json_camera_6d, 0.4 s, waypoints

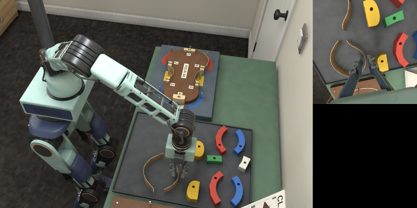R 81 245 1235, 0 67 75, 98 15 -13, 19. Base. Camera 1150, 0 -66 -75
{"arm": {"position": [0.081, 0.245, 1.235], "rotation": [0.194, -0.731, 0.654, 0.981, 0.146, -0.127], "gripper": 0.019}, "base": [0.000, 0.000, 0.000]}

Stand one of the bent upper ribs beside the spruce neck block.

{"arm": {"position": [0.081, 0.256, 1.247], "rotation": [0.195, -0.731, 0.654, 0.981, 0.146, -0.128], "gripper": 0.019}, "base": [0.000, 0.000, 0.000]}
